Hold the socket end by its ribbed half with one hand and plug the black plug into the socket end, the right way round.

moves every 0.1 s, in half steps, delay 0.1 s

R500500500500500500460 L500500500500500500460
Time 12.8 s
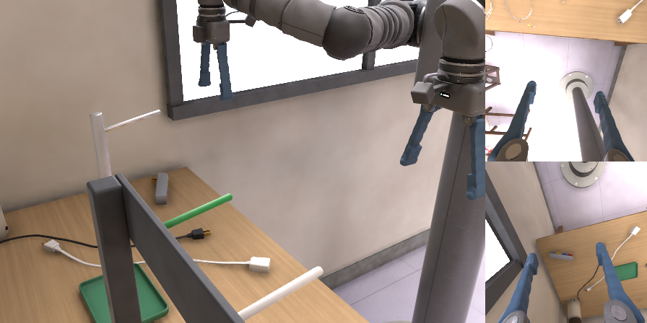C525 R478581516500600500544500410124e546539472 L578591416500600500456500590124e654539384

R498506494500500500460 L492504502501502502460
R498514486500502500460 L482512503501504504460
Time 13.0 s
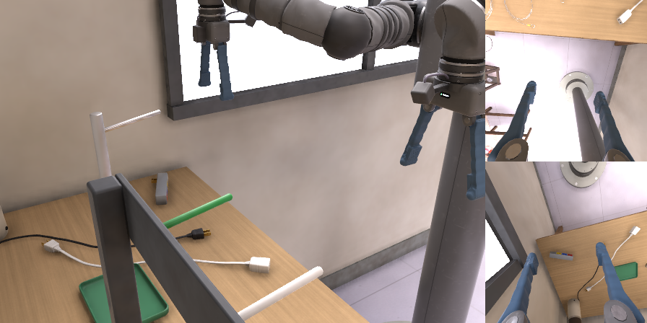C525 R478581516500600500544500410123e546539472 L578591416500600500456500590124e654539384

R492530467499502498460 L459524508501510510500
R489548447499504496463 L434540511501516518500
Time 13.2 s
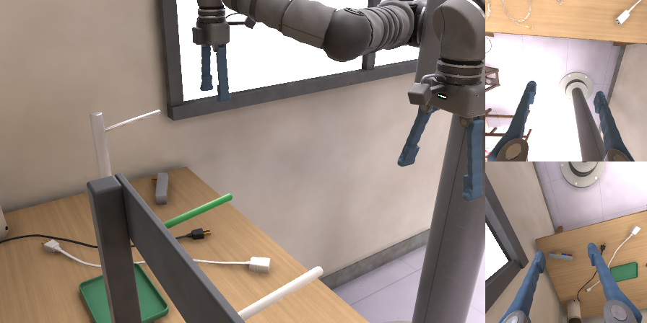C525 R478582515500600500544500410084e546540472 L576592416499600500457499590120e653540384

R483568428499506496500 L409552516501522525460
R481582414501508496500 L391562519501526531470e456608529
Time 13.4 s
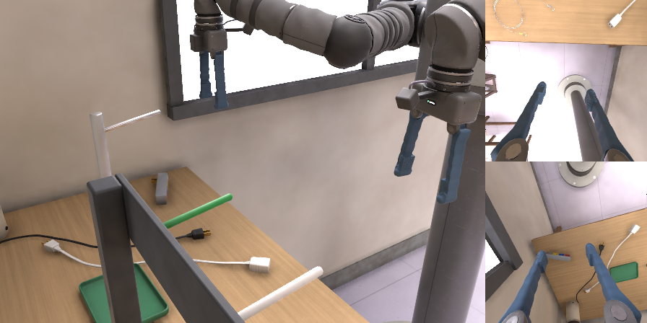C525 R477586510501600500543499410084e546543472 L570595417494600501462497592084e651544385

R479588406501508496500 L380568523499528534500
R478592404499508496500 L376570524498528536500
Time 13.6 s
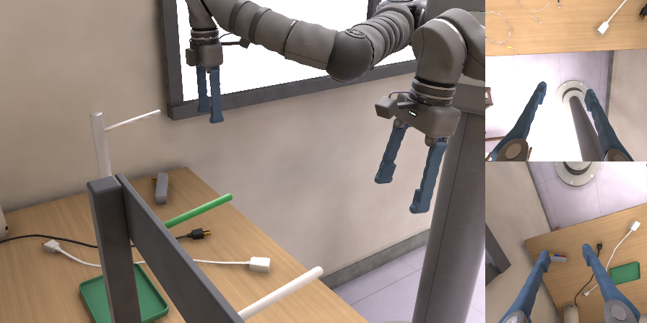C525 R475593502503600500541499409058e547550471 L561601419485599502470493595083e647552387

R478592404499510496500 L373570522498528536500
R478594402497510497500 L373570522496528537500
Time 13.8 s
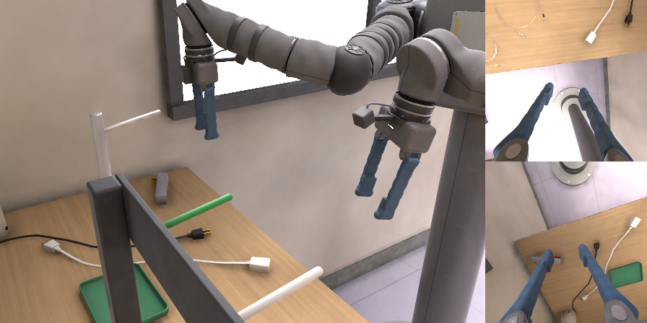C525 R473601494504600501538499408055e548557472 L550607421476597504478491597055e643562391

R478592402497510497500 L376572524494528537500
R478592404496508495500e484566532 L376574524492526538500
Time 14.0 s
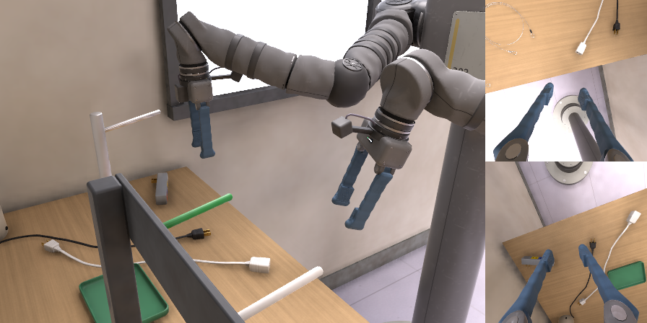C525 R471609486505600501536499407055e548564473 L539613423468594506487489599055e639570396

R479590406499508496500e478556538 L378574523490526538500
R477590407497508497500e470546540 L378576523490524536500
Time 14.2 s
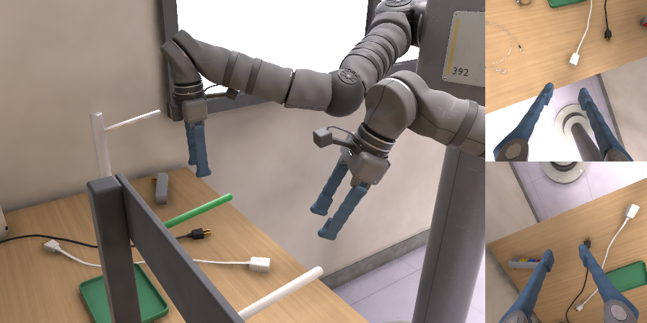C525 R469617478507600500533498406055e546570476 L529619425459591507496490599055e636577401

R479584412497508497500 L386574523489522534500
R482578422497508497500 L396570522489520532500
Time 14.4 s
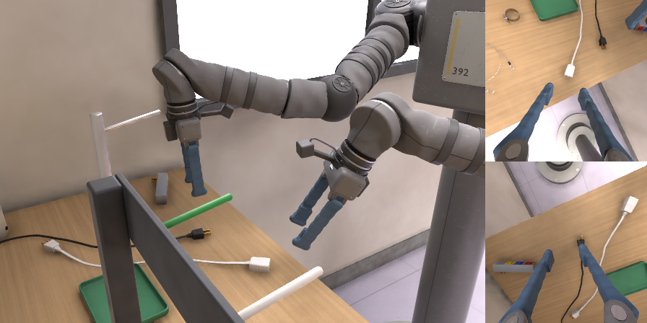C525 R468624470509600501531498405055e544574480 L519625427451587508504493600055e633583407

R483560436 L417558516491516528500
R489544453496504501500 L441542511494512521500
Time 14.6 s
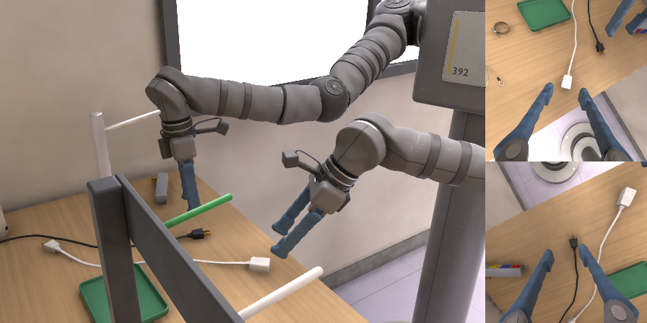C525 R466631463511599501529498404055e540576483 L510631429444583509511496599055e629587412

R490524472 L464526506496506514500
L482512503
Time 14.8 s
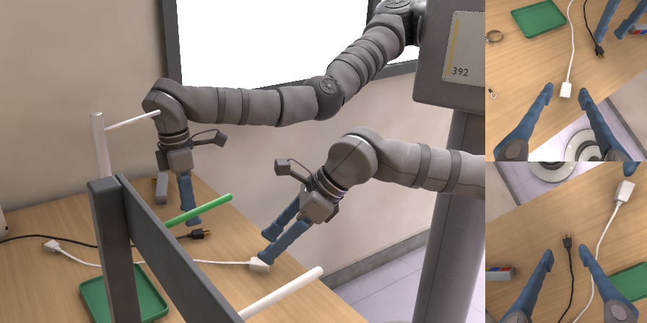C525 R466635459511599500528497404055e538575485 L505635430440580510514498599055e627589416

R494502495498502501500
L498502499499500502500
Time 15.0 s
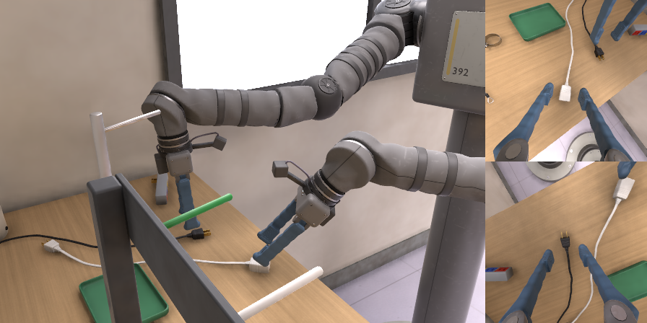C525 R465635459510599499528496404055e537575486 L504636430439579510515499599055e627590417

hold
hold
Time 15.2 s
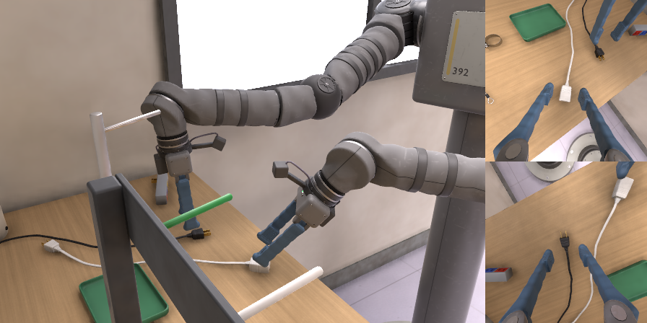C525 R465636458511599499527496404055e537575486 L504636430438578509515500599055e627590417

R500504500501500502486 L498504501500500500490
R502512499 L492510502
R506526500 L487520504
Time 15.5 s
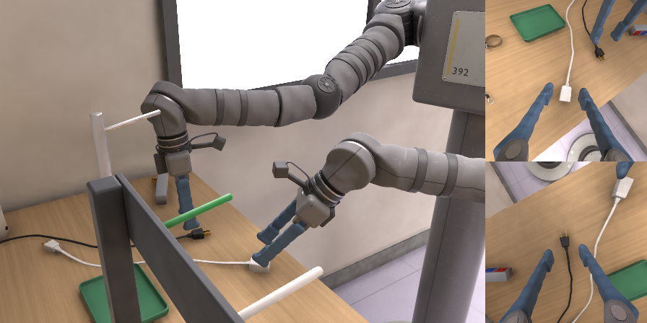C525 R465636458510599499527496404055e537576486 L504636430438578509515500599054e627590418

R507538502 L480530504
R509546502 L477536507
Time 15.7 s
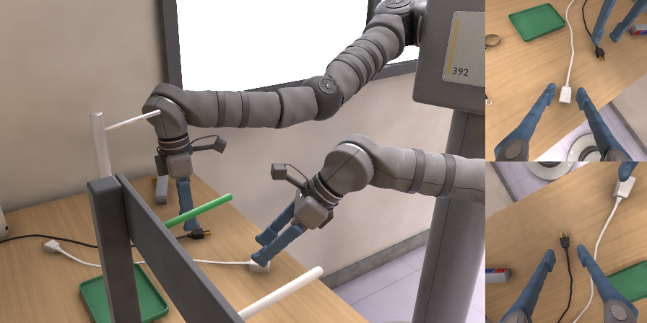C525 R465637458510599499527497404041e538576486 L503638430438578509515500599045e626590419

R507544502 L474536505
R506536500 L481530506
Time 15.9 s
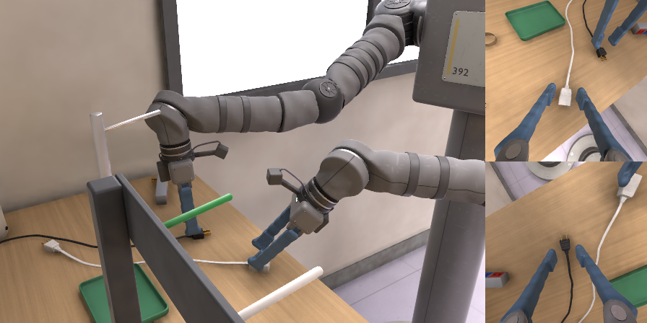C525 R466642459510599499527497404041e538579486 L500641431439578510515500599045e623590422

R504526501 L486520502
R502516501 L492512502
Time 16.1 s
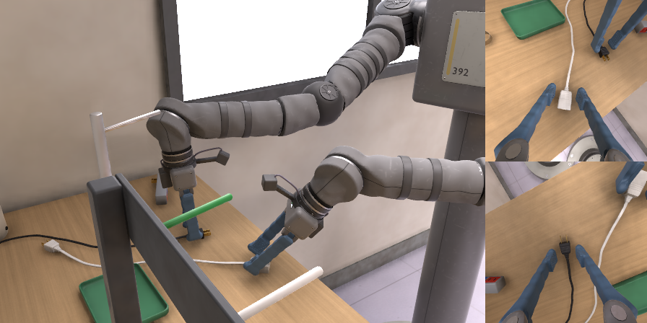C525 R467645459510599499527497404041e539580487 L498644431439578510515500599045e622590424

hold
R500502500
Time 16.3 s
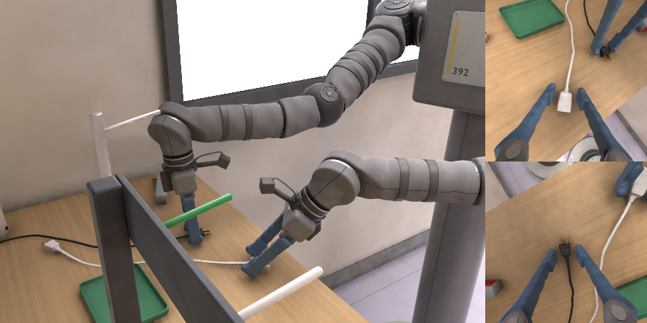C525 R467646459510599500527497404041e539580487 L498645431438578510515500599045e622590424

R500500500500500500460 L500500500500502500460
L500498500500502500460
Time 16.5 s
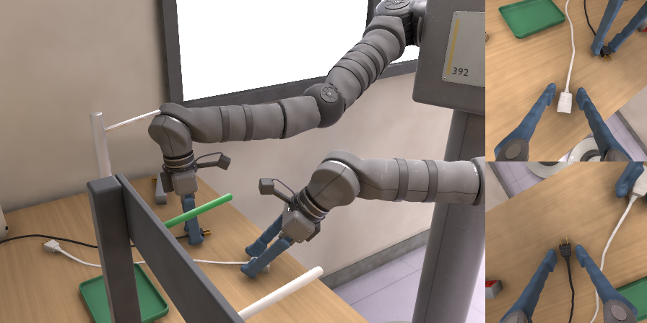C525 R467646459510599499527497404041e539580487 L498645431438578509515500599045e621590425

L500498500500500500460
hold
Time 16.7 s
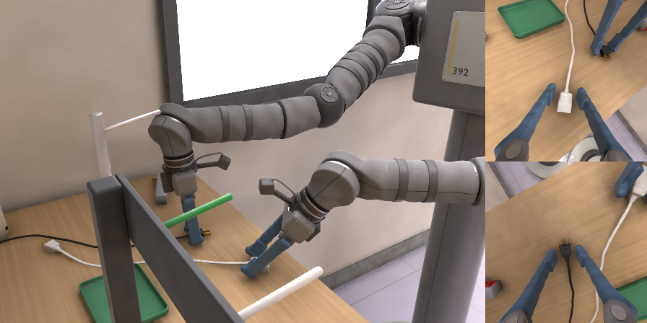C525 R467647459510599499527497404041e539580487 L498645431439578510516500599045e621590425

hold
L500500500500500500466
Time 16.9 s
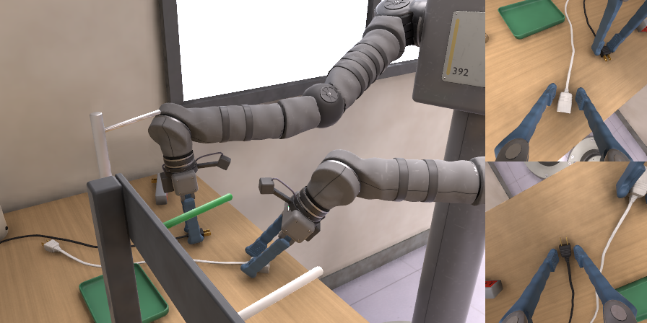C525 R467646459510599499527497404023e539580487 L498645431438578510515500599034e621590425

hold
hold
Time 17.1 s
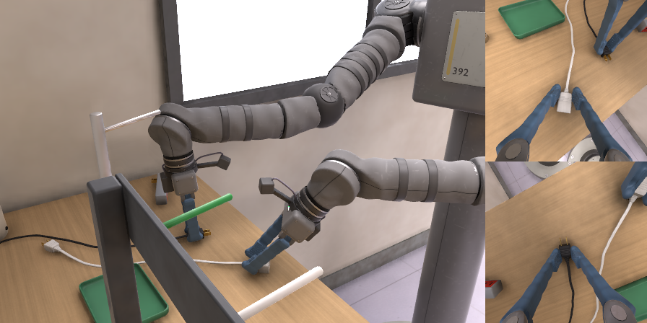C525 R467646459510599499527497404020e539580487 L498645431439578510515500599024e621590425

R500498500
R500492500 L502494499
R499484498 L504486499
R499470498 L506472498
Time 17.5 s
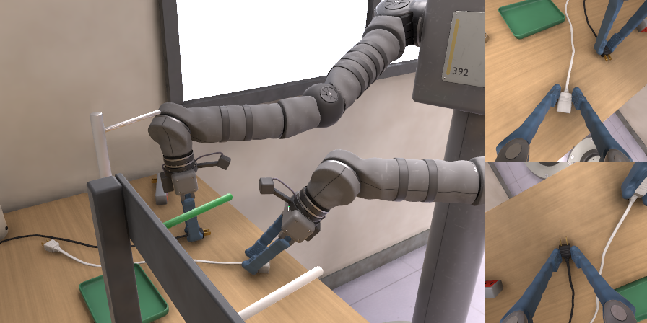C525 R467646459510599499527497404020e539580486 L498644432438578510515500599024e622590424

R498462501 L508462498
R498462501 L508462500
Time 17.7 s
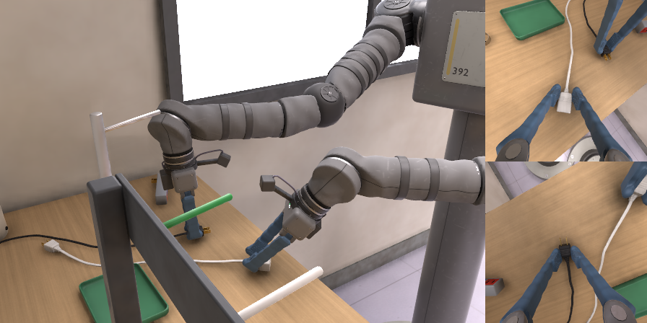C525 R467644459510599499527497404020e539580486 L498643431438578509515500599024e622590423

R500470500 L506470500
R500482500499500498500 L504484499
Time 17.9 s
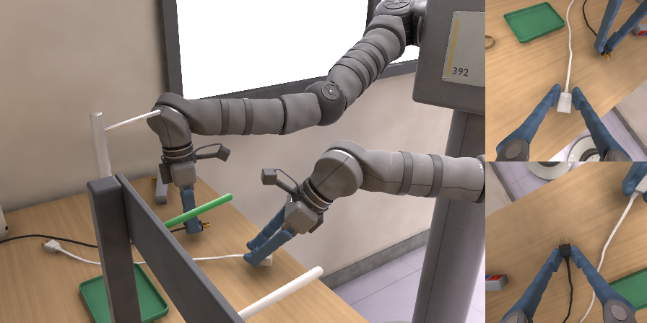C525 R466641459510600499527497404020e539578485 L499639431438578509515500599024e623589422

R500492500 L502492499
hold
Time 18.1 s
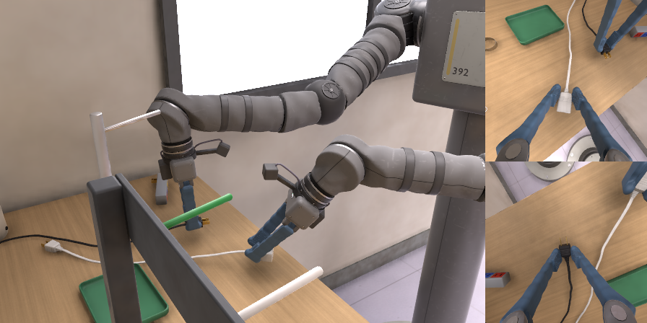C525 R467639459510599499527497404020e539578485 L499637431438578510515500599024e623589421

hold
hold
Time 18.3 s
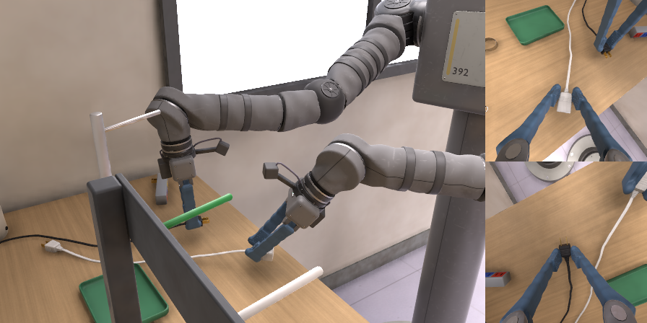C525 R466638459511599499527496404020e539577485 L500637431438578510515500599024e623589421

hold
R502498499498496501500 L499498498502498501500
R503494497496490499500 L499494498504496501500
R507488494491482496500 L496488495509492504500
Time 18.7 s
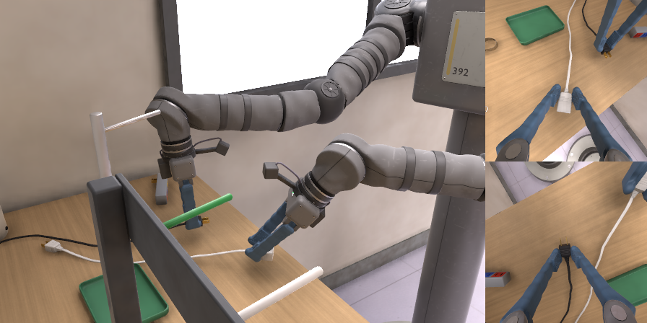C525 R467638459511599499528496404020e539578485 L499637431438578510515499599024e623589421

R510480491488474493500 L496482495512488505500
R513476488483466492500 L493478492516484506500
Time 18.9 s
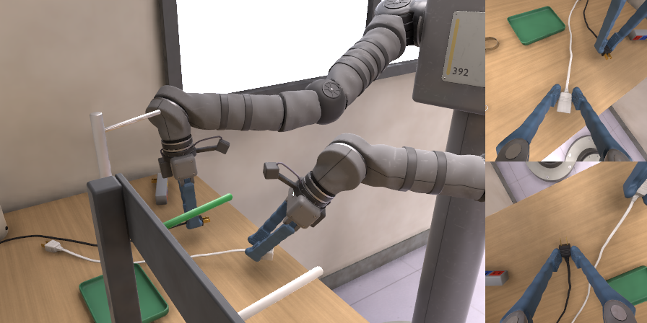C525 R467638458511599497532494405020e539577485 L499636431438578510513498599024e623589421

R515472487479460492500 L493476492519482507500
R515474487477456492500 L493476490521480506500
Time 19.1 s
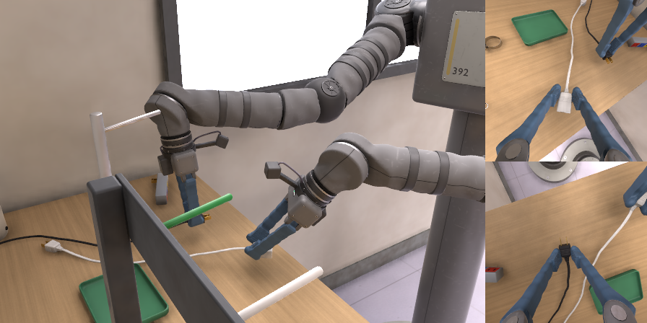C525 R468635457514599493543487411020e539576484 L499634430436576511508492599024e624589420

R516472489477456494500 L493478490521480506500
R515472487477458494500 L495478489523480508500
